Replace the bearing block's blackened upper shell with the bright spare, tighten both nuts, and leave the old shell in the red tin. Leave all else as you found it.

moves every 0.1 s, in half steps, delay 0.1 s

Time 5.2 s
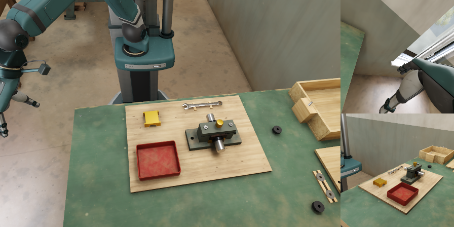C555 R398638337500600500452500412096t515488623i521606624m504606625e450579442

hold
R500498500
R500490500e500490500
R500478500e500478500
R500466500e500466500
R500460500e500460500
R500450500e500456500
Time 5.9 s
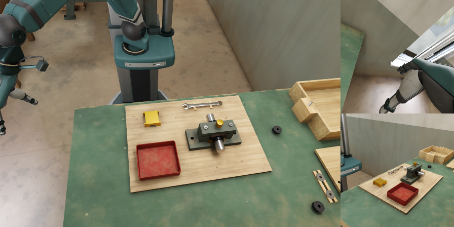C555 R399634337500600500452500412096t515488623i521606624m504606625e450575442

R500444500e500456500
R500450500e500456500
R500458500e500456500
R500460500e500456500
R500456500e500456500
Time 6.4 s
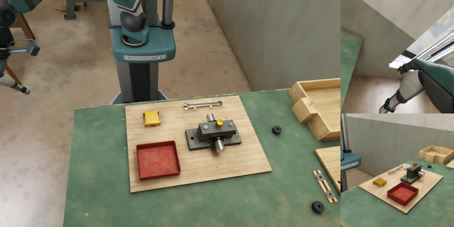C555 R398621337500600500452500412096t515488623i521606624m504606625e450563442

R500454500e500456500
R500458500e500456500
R500458500e500456500
R500456500e500456500
R500456500e500456500
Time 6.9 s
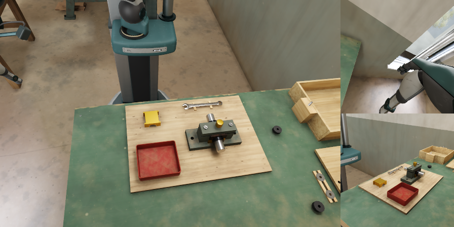C555 R398610337500600500452500412096t515488623i521606624m504606625e450552442

R500458500e500456500
R500458500e500456500
R500454500e500456500
R500456500e500456500
R500456500e500456500
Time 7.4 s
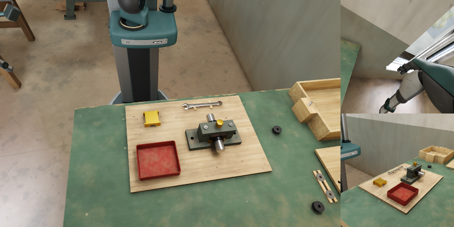C555 R398599337500600500452500412096t515488623i521606624m504606625e450541442

R500456500e500456500
R500456500e500456500
R500458502e500456500
R500464500e500456500
R500472500e500460500
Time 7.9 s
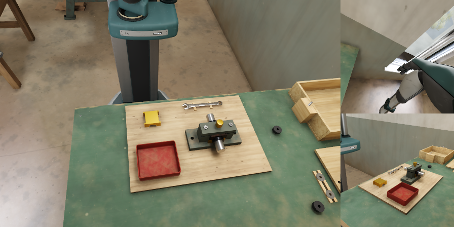C555 R398587337500600500452500412096t515488623i521606624m504606625e450529442

R500482500e500474500
hold
hold
R496500502t500501500i500499500m500499500
R479508512498504502500t500512501i500488501m500488500
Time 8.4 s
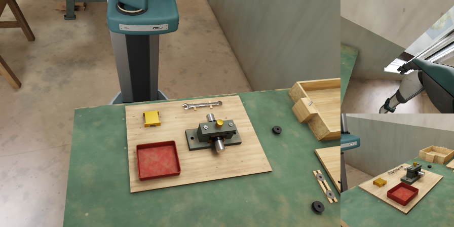C555 R398584337500600500452500412096t515488623i521606624m504606625e450524442

R458518526496510502500t500511501i500487501
R438528541494514503500t500514501i500487501m500488500
R425534552494516505500t500513500i500488500m500488500
R424540562494518505500t500513500i500489500m500488500
R425544572494518505500t500512500i500490500m500488500
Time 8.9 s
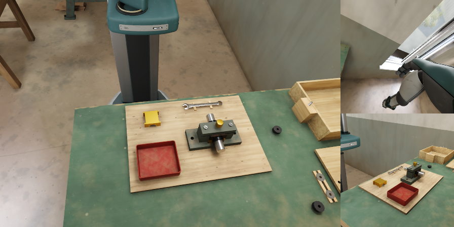C555 R387589344498600496445495417072t515504625i521589626m504592625e448523445

R433546580494518505500t500512500i500489500m500488500
R438544585493518507500t500510500i500488500m500488500
R442544589493518507500t500509500i500495500m500493500
R446544594493520507500t500502500i500495500m500495500
R451542596493520507500t500503500m500497500
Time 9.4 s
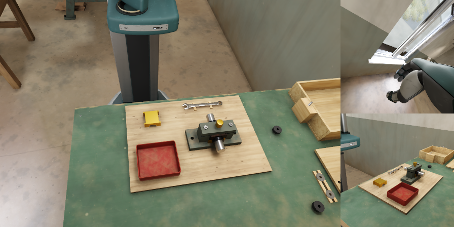C555 R370601363492599490433487427038t515520624i521573626m504573625e447520453

R455540598495520508500t500501500i500496500m500498500
R461538601495520508500t501508498i500493498m500497499
R465540603495520508500t500502499i500498499m500499499
R471538606495520508500t500501500i500501500m500499500
R477536608495520508500t499497501
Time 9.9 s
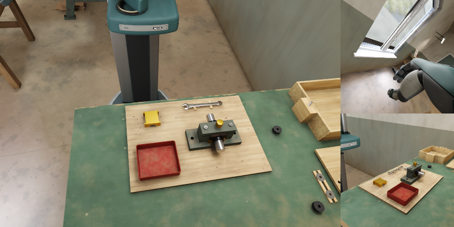C555 R360611388483598487422479441027t516526623i521566624m504570625e448518460

R484534609495520510500
R492532612497520510500
R506530611497520508500
R515528606497520508500
R520526594497518508500
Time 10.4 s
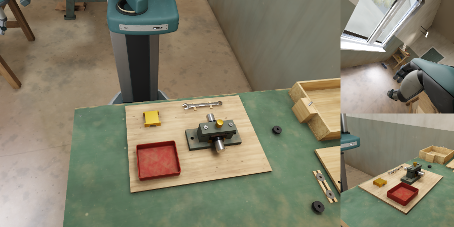C555 R357620415474595486415470457031t515523624i521569625m504570625e450517467

R519520576499514506500
R512512547
hold
R497502506500502500500
hold
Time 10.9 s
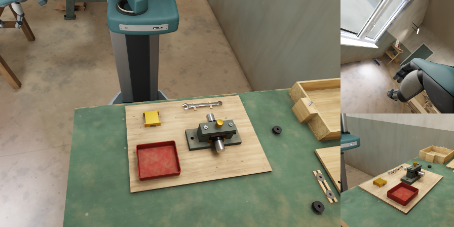C555 R361624430468594488412466466031t515523624i521569625m504570625e453516470

R500500502500500500500
hold
hold
B500500502
B500500506
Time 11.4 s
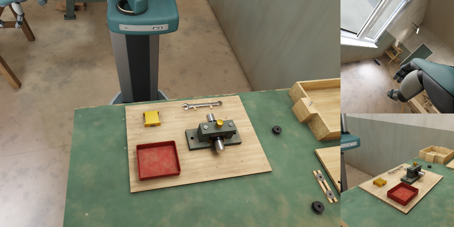C555 R360624430468594488412466466031t515523624i521569625m504570625e453516470

B500500514
B500500522
R500500498 B500500529
B500500536
B500500543
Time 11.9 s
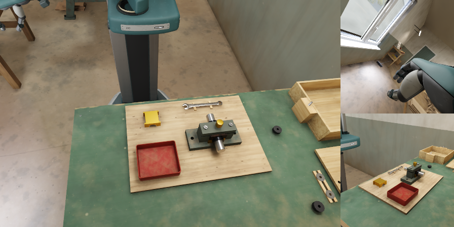C555 R364624425469594486414466462031t515523624i521569625m504570625e454516469

B500500549
B500500555
B500500561
R501500498 B500500567
B500500571
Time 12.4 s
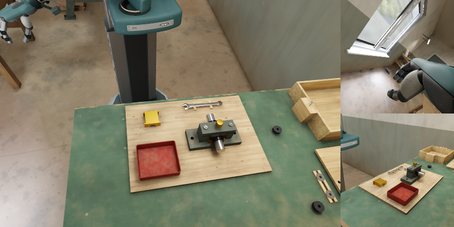C555 R378624407472594480423466447031t515523624i521569625m504570625e458516467

B500500576
B500500580
B500500582
B500500585
B500500587
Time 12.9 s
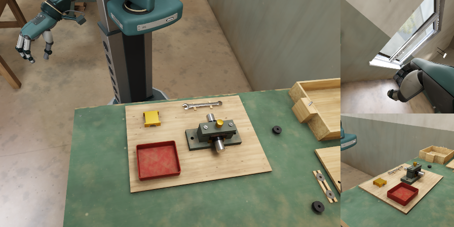C555 R404624386478594473440466428031t515523624i521569625m504570625e465516466

B500500589
R503500500 B500500589
B500500589
B500500589
B500500588
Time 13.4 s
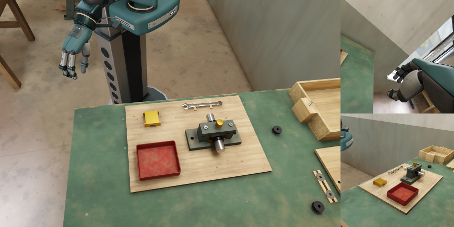C555 R440624371488594468466466413031t515523624i521569625m504570625e473516467

B500500585
R500500500 B500500583
B500500580
B500500575
B500500571
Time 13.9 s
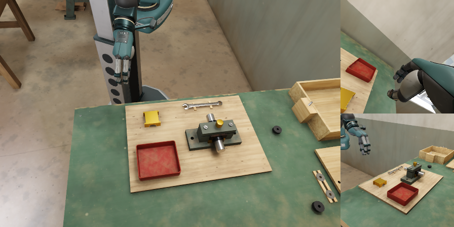C555 R477624369498594466494466406031t515523624i521569625m504570625e480516469

B500500566
R500500500 B500500562
B500500556
B500500549
B500500542
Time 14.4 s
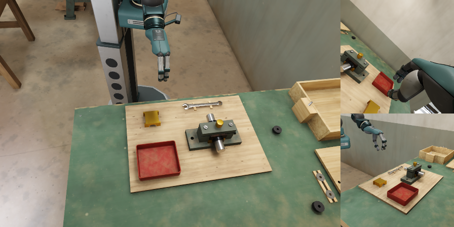C555 R505624375506594466516466407031t515523624i521569625m504570625e485516473

R500500500 B500500536
B500500529
B500500522
B500500514
R498498498 B500500507
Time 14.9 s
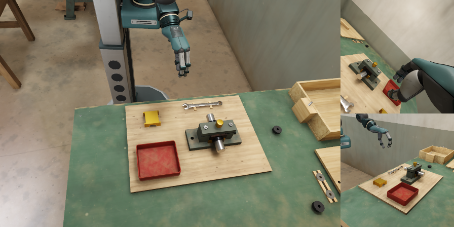C555 R519624380510594467527466410031t515523624i521569625m504570625e487516475

hold
hold
hold
E496500
E479500
E452501
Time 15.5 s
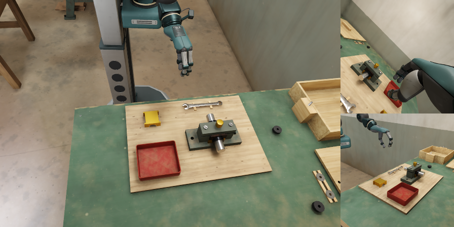C555 R520624380510594467528466410031t515523624i521569625m504570625e487516476

E419502
E387503
E362503
E345504
E337504
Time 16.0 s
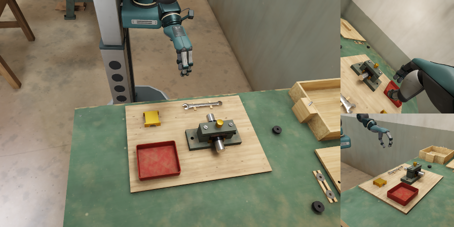C555 R520624380510594467528466410031t515523624i521569625m504570625e487516476

E340504
E353503
E375503
E405502
E440502
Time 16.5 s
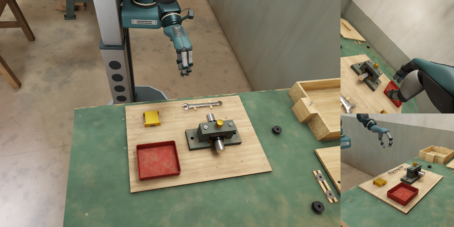C555 R520624380510594467528466410031t515523624i521569625m504570625e487516476

hold
hold
hold
hold
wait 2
R515520505500496500500
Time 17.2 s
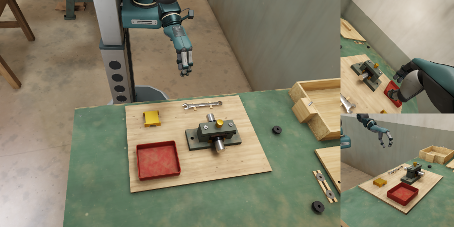C555 R520624380510594467528466410031t515523624i521569625m504570625e487516476

R531544507498492500500
R545564509496488499500
R553576513496488499500
R558584515496486497500
R560586516496486497500
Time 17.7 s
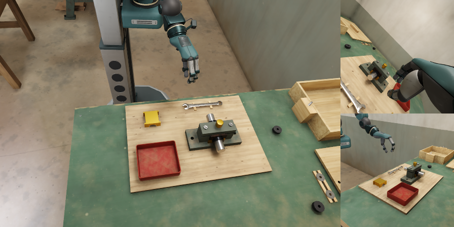C555 R528635382513593466534464413031t515523624i521569625m504570625e493520464

R560586516496486497500
R558582515496486497500
R550570514496488497500
R539554510498490498500
R523530506
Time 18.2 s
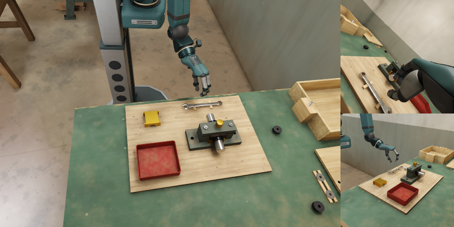C555 R542657386518592465543461419031t515523624i521569625m504570625e507534444

hold
hold
hold
R502506498506500503500
R503512496511500508500
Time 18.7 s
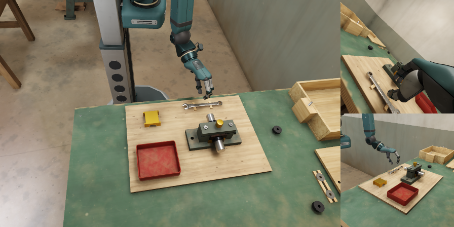C555 R545660386520592465545460420031t515523624i521569625m504570625e510537441

R503516494516500511500
R505518493520500511500
R506522491522500512500
R506524491524500514500
R506524491524500514500
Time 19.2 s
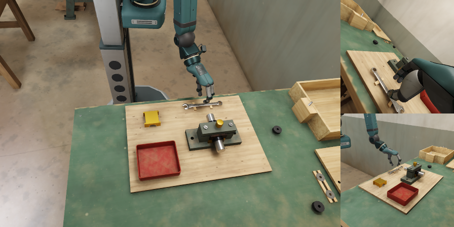C555 R546665385512597480548476415031t515523624i521569625m504570625e510537442

R506522491522500514500
R503522492518500511500
R503524494515500508500
R503526496509500506500
R500526498
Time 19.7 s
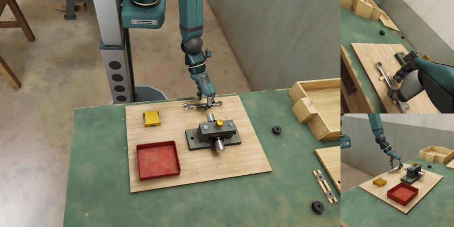C555 R547671384501600498549497413031t515523624i521569625m504570625e511539439

R500518500502500500500
hold
hold
R500502500t501506500i500495500m500495500
hold
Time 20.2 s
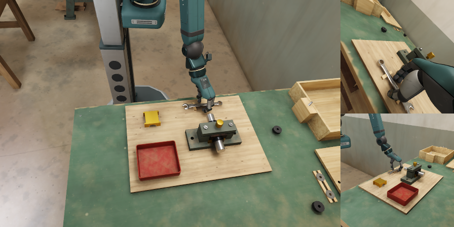C555 R547675384500600500549500413031t515523624i521569625m504570625e513541437

Ri500495500m500495500
Rt500505500i500495500m500495500
Rt500505500i500495500m500495500
Rt500505500i500495500m500495500
Rt500506500i500494500m500495500
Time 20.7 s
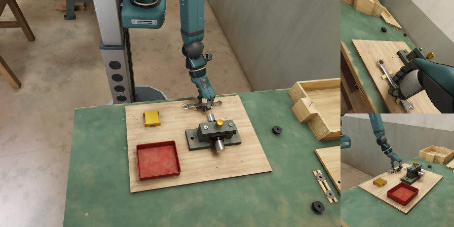C555 R547675384500600500549500413017t515529625i521562626m504561625e512541437

Rt500506500i500494500m500495500
R500502498t500502500i500499500m500495500
Rt500502499m500495500
R498502498m500495500
Rt500510497i500494498m500499499
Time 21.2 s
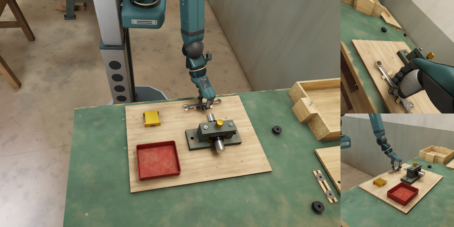C555 R547674384500600500549500413012t515530625i521559626m504554626e512541438

Rt501518495i499489496m500497497
Rt502525492i499485495m500495496
Rt502524492i499485495m500493496
Rm501492496
hold
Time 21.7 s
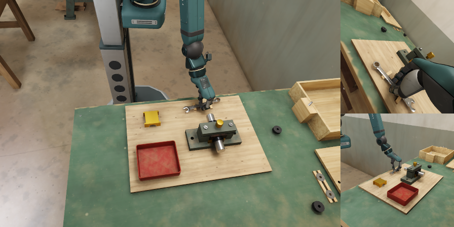C555 R547675384500600500549500413008t515533625i521557626m504555625e512541437

Ri499486494
hold
hold
R500496502
R500490502
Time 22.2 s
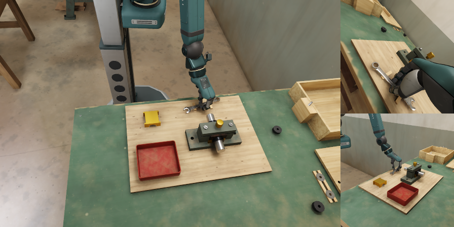C555 R547675384500600500549500413008t515533625i521556625m505555625e512541437

R500482500
R500474500
R500456500
R502440498
R514424490
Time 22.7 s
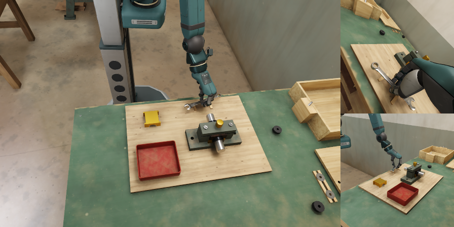C555 R547667384500600500549500413008t514533625i521556625m505555625e510537441

R529420480
R557432463503498496500
R577452452503498496500
R588466443503498496500t504523492
R590470442503500494500
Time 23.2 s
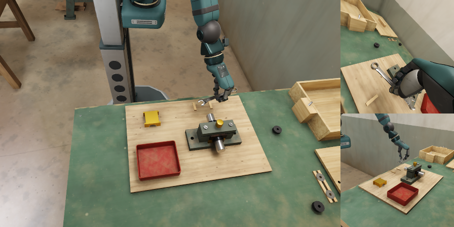C555 R560651376502600501550500414008t514533625i521556625m505555625e509532448

R590472444503500494500
R590472444503500494500
R585480449
R572490455501500496500
R547512471501500496500
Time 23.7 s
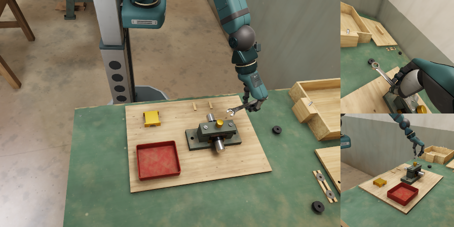C555 R582645362506600505551501414008t515533625i521556625m505555625e518541441

R522528487
R507524497
R500510500
hold
hold
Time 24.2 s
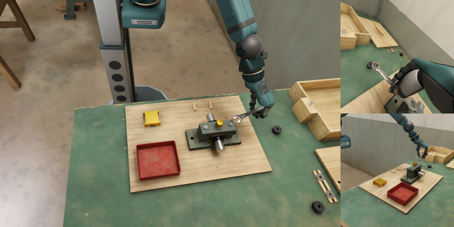C555 R587649359507600505551501414008t515533625i521556625m505555625e522547438

R500498500502502500500
R500498498502504498500
hold
hold
hold
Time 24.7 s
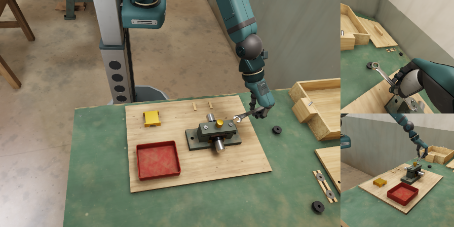C555 R587649359508600506549501413008t515533625i521556625m505555625e522547438

R496506497502500500500
R493514495
R491518494
R493514495500500500500
R493508493
R493502493500500500500
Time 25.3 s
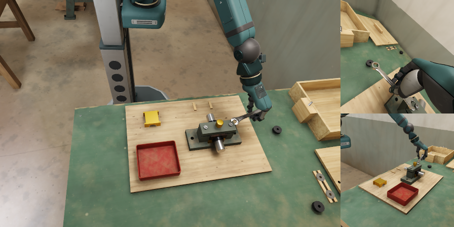C555 R585652358507600506549502413008t515533625i521556625m505555625e522548436

R495500495
R494500499498498502500
R493504503495492503500
R493504505495490505500
R496500499500498502500
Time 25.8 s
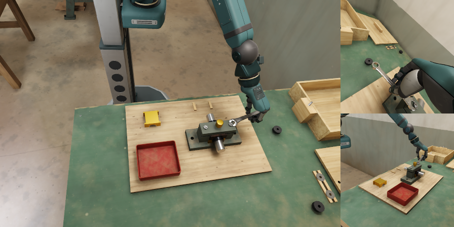C555 R584653357505600504550501414008t515533625i521556625m505555625e522549436

R498494489505510497500t505523492m500491496
R501492484508516491500
R500494486506516491500
R497498495500504498500
R495504505495490505500
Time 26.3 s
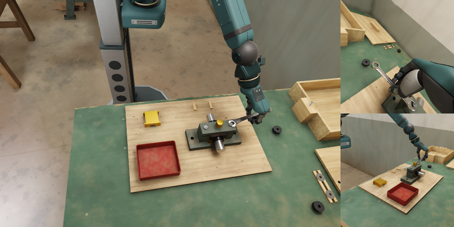C555 R584652355509599507544502410008t516533625i521556625m504555625e521549435

R494508509492484509500
R493508507494484509500
R494500499500498502500t502523492
R498494489505512495500
R498494489
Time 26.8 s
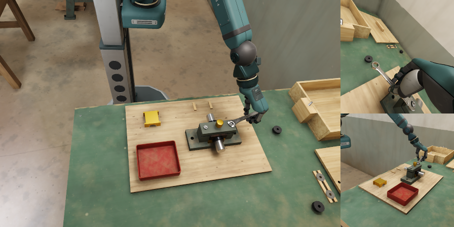C555 R582653356504600504552501414008t517533625i521556625m504555625e521549435

R501498496
hold
R500498502
hold
hold
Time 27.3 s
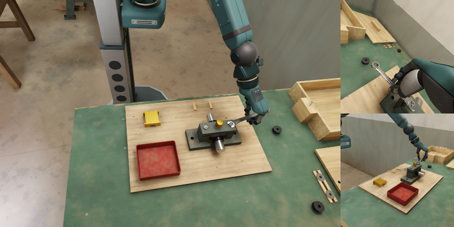C555 R582652354506600505547502412008t516533625i521556625m504555625e521549435

R502502500497494504500
R502504500495488507500
R504504503492482511500
R504504503492480511500t501523492
R504506503494480511500
